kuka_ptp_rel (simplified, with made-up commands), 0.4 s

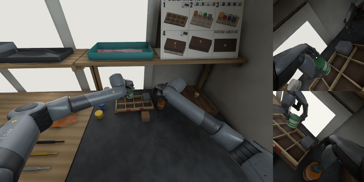R joints 42 39 -40 95 35 -61 31, 692 -116 88, 14 5 -99, 93 33 15, 66, tips 16 5 124, 27 88 125, 6 88 125, -13 40 67. L joints 64 46 -69 88 39 -50 56, 727 85 92, 16 -4 -99, -96 23 -17, 43, tips 17 -15 123, 26 -75 125, 6 -74 125, -13 -42 56. Torso joints 578. Base. Head 3 38. Camera 137 4 566, 79 4 -62, 5 -100 0

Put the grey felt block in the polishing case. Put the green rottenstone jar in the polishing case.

R: PTP_REL {A1 -4.14, A2 4.05, A3 2.05, A4 4.36, A5 2.43, A6 2.55, A7 -3.13}
L: PTP_REL {A1 2.18, A2 -6.77, A3 -1.96, A4 -4.04, A5 -4.02, A6 -3.52, A7 6.20}
L: GRIP(27.7)
SET_torso({t1 -0.9})
